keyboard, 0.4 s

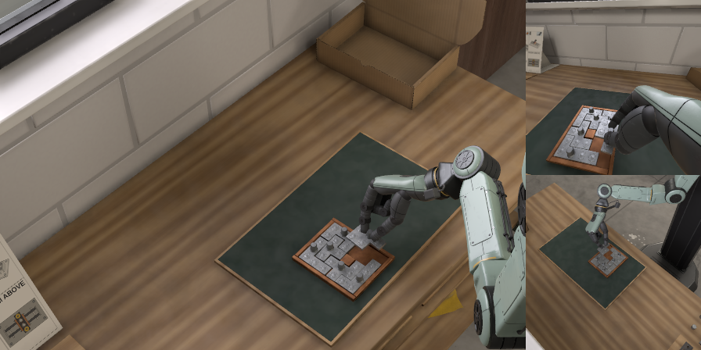R 151 1406 1098, -42 83 -35, -65 -1 76, 0, tips 20 43 148, 21 70 150, 8 54 76, -14 52 67. Base. Camera 1479, -4 74 67, 100 5 0

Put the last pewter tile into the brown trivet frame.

> d2 f8 s11 q5
